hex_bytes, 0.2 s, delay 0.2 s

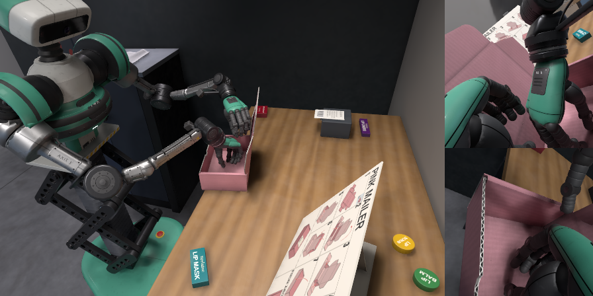R -44 631 822, -3 100 -5, 62 6 78, 21, tips 15 29 125, 21 63 125, 4 66 125, -12 66 122, -27 67 109. L 1 531 863, 12 91 -41, -26 42 87, 37, tips 15 -21 124, 21 -73 125, 4 -72 125, -13 -73 121, -27 -76 110. Base. Camera 649, -5 57 82, 100 9 0

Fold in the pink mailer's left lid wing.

7FF7FC7F580080080097080080080080080080080080080080080080080080080080C9417308008008009CD800800800800800800800800800800800800800800800800800800
